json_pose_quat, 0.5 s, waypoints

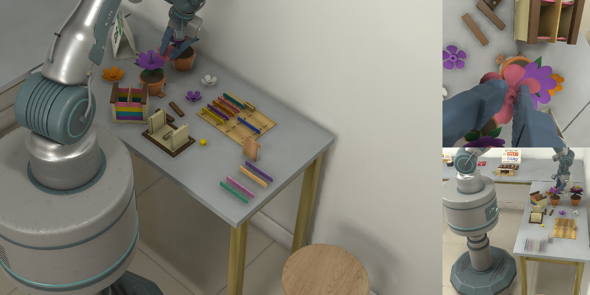R 487 328 810, -23 25 -94, -59 73 34, 13. Camera -303 -1030 2058, 41 56 -72, 82 -57 3
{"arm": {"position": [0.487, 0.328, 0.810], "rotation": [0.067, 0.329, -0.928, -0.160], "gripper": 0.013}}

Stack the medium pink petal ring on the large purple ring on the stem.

{"arm": {"position": [0.458, 0.374, 0.809], "rotation": [0.071, 0.341, -0.923, -0.163], "gripper": 0.011}}
